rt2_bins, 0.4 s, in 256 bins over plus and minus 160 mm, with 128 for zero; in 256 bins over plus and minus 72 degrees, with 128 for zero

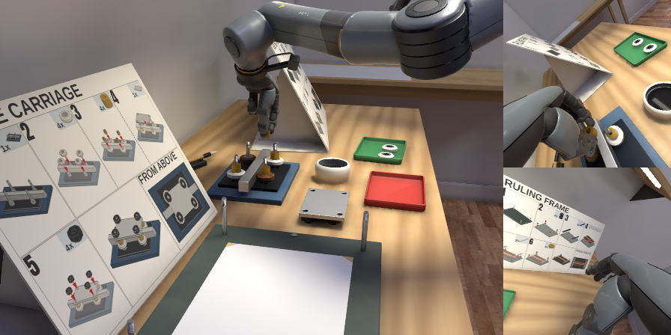R 529 -144 293, 0 0 -100, 100 0 0, 96, tips 17 -13 122, 29 106 123, 6 107 125, -18 107 121. L 598 343 105, 0 2 -100, -48 88 2, 10, tips 16 -34 123, 25 -61 124, 6 -60 124, -13 -41 58. Camera -95 1139 395, 64 -69 -34, -74 -68 0

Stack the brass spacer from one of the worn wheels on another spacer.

0 128 128 128 128 128 128 0 128 128 128 128 128 128 128 128 128 128 128 128 117 121 125 127 128 127 255 128 128 128 128 128 128 128 128 128 128 127 127
